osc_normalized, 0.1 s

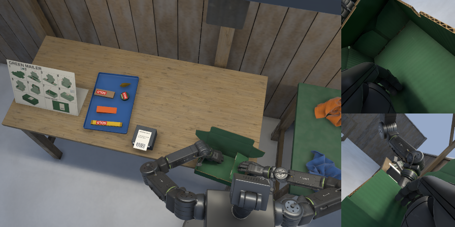R 358 -86 904, 13 44 -89, 25 85 46, 54, tips 13 6 105, 18 73 105, 3 72 105, -10 72 102, -23 74 91. L 437 69 818, 13 8 -99, 14 99 10, 39, tips 12 -14 105, 18 -66 105, 4 -65 105, -11 -66 102, -23 -67 92. Base. Camera -121 225 2594, 43 6 -90, 8 -100 -2

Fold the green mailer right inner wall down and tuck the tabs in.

[-0.009, -0.016, -0.034, -0.004, 0.001, 0.000, -0.33, 0.000, 0.000, 0.000, 0.000, 0.000, 0.000, 0.000, 0.000, 0.000, 0.000, 0.000, 0.000, 0.000, 0.000, 0.000, 0.000, -0.002, -0.006, 0.000, 0.000, 0.000, -0.03, 0.000, 0.000, 0.000, 0.000, 0.000, 0.000, 0.000, 0.000, 0.000, 0.000, 0.000, 0.000, 0.000, 0.000, 0.000, 0.000, 0.000, 0.000]
